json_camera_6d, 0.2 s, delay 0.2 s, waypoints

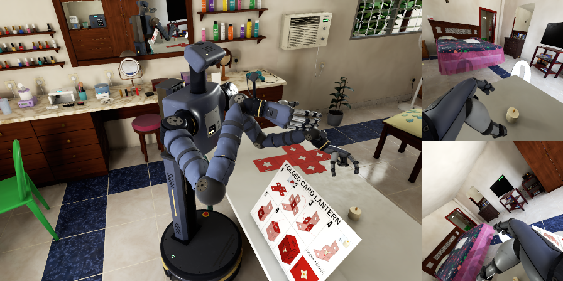R 316 -102 876, 95 -6 31, 30 47 -83, 96, tips 15 -12 123, 21 106 124, 4 106 125, -13 107 122, -28 104 102. L 597 142 1178, 11 97 -21, -99 13 8, 83, tips 15 2 125, 24 -96 125, 6 -96 125, -10 -40 66, -22 -39 60. Base. Camera 917, -3 -86 -52
{"right": {"position": [0.316, -0.102, 0.876], "rotation": [0.097, -0.880, -0.465, 0.304, 0.471, -0.828], "gripper": 0.096, "thumb": [0.015, -0.012, 0.123], "index": [0.021, 0.106, 0.124], "middle": [0.004, 0.106, 0.125], "ring": [-0.013, 0.107, 0.122], "little": [-0.028, 0.104, 0.102]}, "left": {"position": [0.597, 0.142, 1.178], "rotation": [-0.101, -0.195, -0.975, -0.988, 0.132, 0.076], "gripper": 0.083, "thumb": [0.015, 0.002, 0.125], "index": [0.024, -0.096, 0.125], "middle": [0.006, -0.096, 0.125], "ring": [-0.010, -0.040, 0.066], "little": [-0.022, -0.039, 0.060]}, "base": [0.000, 0.000, 0.000]}

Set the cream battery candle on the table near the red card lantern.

{"right": {"position": [0.316, -0.102, 0.876], "rotation": [0.096, -0.880, -0.465, 0.304, 0.471, -0.828], "gripper": 0.096, "thumb": [0.015, -0.012, 0.123], "index": [0.021, 0.106, 0.124], "middle": [0.004, 0.106, 0.125], "ring": [-0.013, 0.107, 0.122], "little": [-0.028, 0.104, 0.102]}, "left": {"position": [0.619, 0.207, 1.147], "rotation": [-0.127, -0.106, -0.986, -0.990, 0.082, 0.119], "gripper": 0.083, "thumb": [0.015, 0.002, 0.125], "index": [0.024, -0.096, 0.125], "middle": [0.006, -0.096, 0.125], "ring": [-0.009, -0.040, 0.066], "little": [-0.020, -0.039, 0.060]}, "base": [0.000, 0.000, 0.000]}
